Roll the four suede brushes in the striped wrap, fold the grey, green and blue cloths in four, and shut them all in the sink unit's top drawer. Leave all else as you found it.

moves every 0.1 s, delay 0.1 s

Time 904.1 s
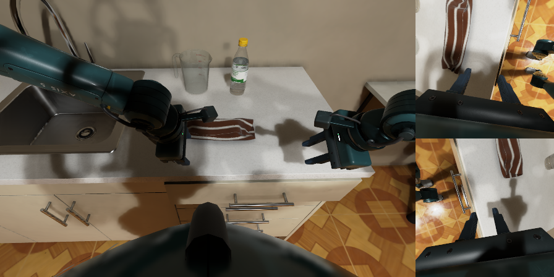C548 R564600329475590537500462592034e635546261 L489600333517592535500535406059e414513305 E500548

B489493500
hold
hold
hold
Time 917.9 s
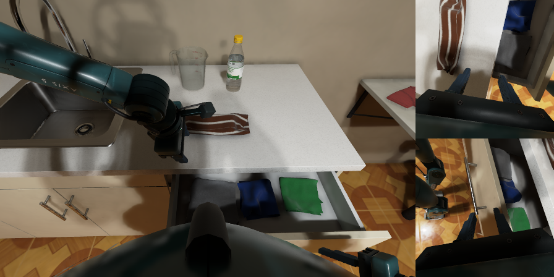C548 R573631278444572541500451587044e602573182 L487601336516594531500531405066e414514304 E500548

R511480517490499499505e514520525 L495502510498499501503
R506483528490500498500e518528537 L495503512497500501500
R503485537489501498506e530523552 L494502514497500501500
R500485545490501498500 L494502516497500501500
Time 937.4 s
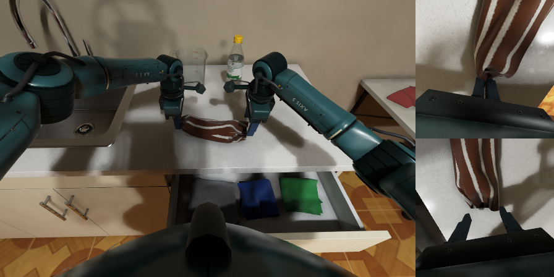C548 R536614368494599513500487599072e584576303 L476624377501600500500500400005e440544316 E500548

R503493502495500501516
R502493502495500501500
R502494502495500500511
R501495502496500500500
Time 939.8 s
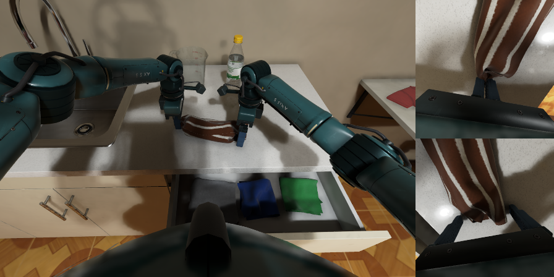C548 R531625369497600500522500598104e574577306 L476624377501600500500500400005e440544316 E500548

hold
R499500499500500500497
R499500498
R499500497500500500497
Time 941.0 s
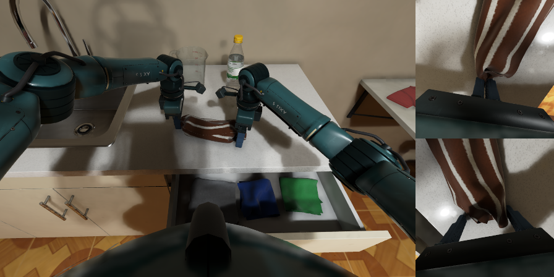C548 R530625366498600500523500597088e574578305 L476624377501600500500500400005e440544316 E500548

R498500498
R499500498500500500497
R499500499
R499500499500500500497
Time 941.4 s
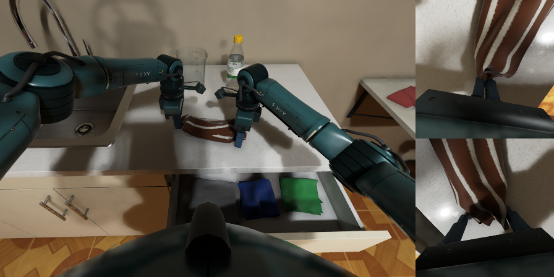C548 R529625365498600501523500597082e574579305 L476624377501600500500500400005e440544316 E500548

hold
R500500500500500500497
hold
R500500500500500500497
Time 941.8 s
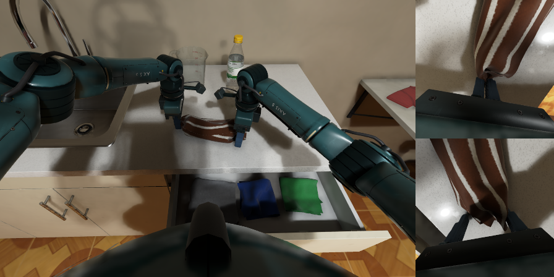C548 R529625365498600501523500597073e574579305 L476624377501600500500500400005e440544316 E500548

hold
R500500500500500500497
hold
R500500500500500500497
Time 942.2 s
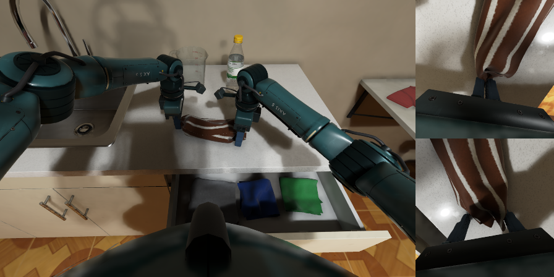C548 R529625365498600501523500597067e574579305 L476624377501600500500500400005e440544316 E500548

hold
R500500500500500500497
hold
R500500500500500500497
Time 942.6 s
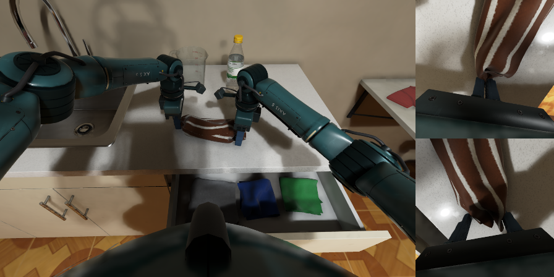C548 R529625365498600501523500597064e574579305 L476624377501600500500500400005e440544316 E500548

hold
R500500500500500500497
hold
R500500500500500500497
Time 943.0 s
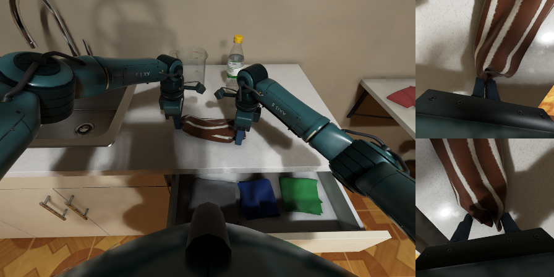C548 R529625365498600501523500597058e574579305 L476624377501600500500500400005e440544316 E500548

hold
R500500500500500500497
hold
R500500500500500500497
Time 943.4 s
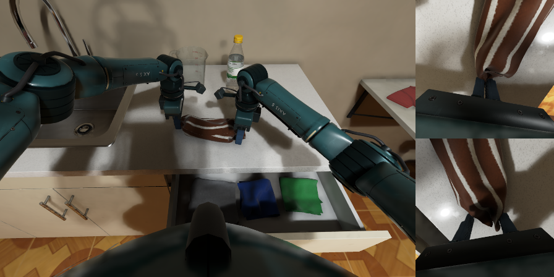C548 R529625365498600501523500597049e574579305 L476624377501600500500500400005e440544316 E500548

hold
R500500500500500500497
hold
R500500500500500500497
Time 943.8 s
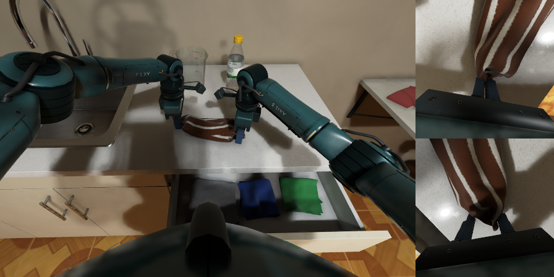C548 R529625365497600501523500597043e574579305 L476624377501600500500500400005e440544316 E500548

hold
R500500500500500500497
hold
R500500500500500500497
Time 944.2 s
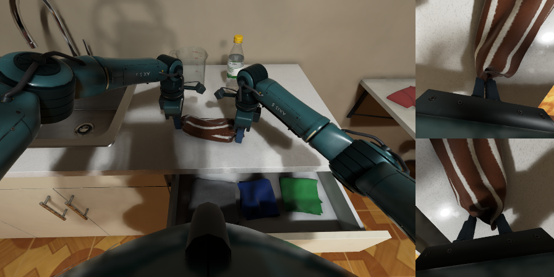C548 R529625365497600501523500597040e574579305 L476624377501600500500500400005e440544316 E500548

hold
R500500500500500500497
hold
R500500500500500500497
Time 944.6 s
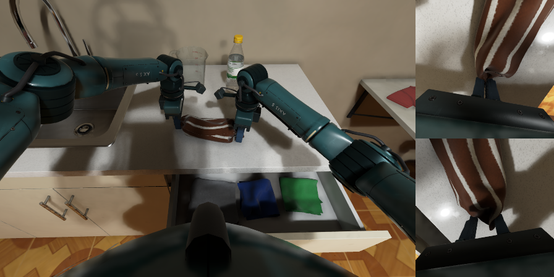C548 R529625365497600501523500597031e574579305 L476624377501600500500500400005e440544316 E500548

hold
R500500500500500500497
hold
R500500500500500500497
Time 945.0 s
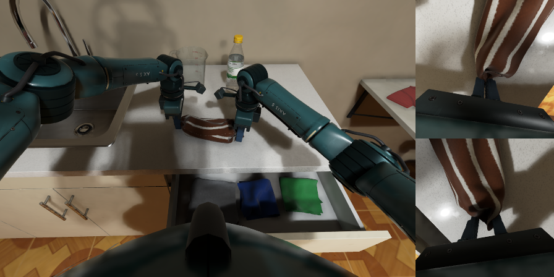C548 R529625365497600501523500597028e574579305 L476624377501600500500500400005e440544316 E500548

hold
R500501500500500500497
hold
R500500500500500500497
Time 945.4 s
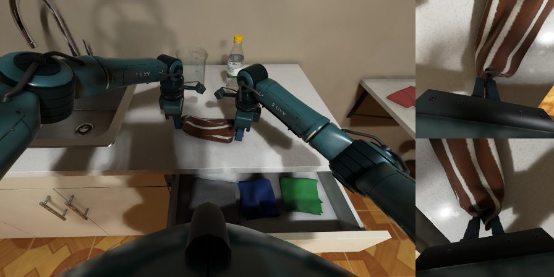C548 R529625365497600501523500597022e574579305 L476624377501600500500500400005e440544316 E500548

R500500500
R500500500500500500497
hold
R500500500500500500497
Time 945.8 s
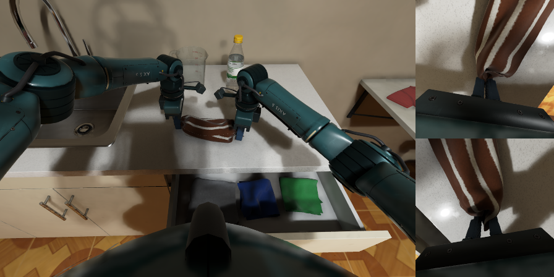C548 R529625365497600501523500597016e574579305 L476624377501600500500500400005e440544316 E500548

hold
hold
R500500500500500500497
hold
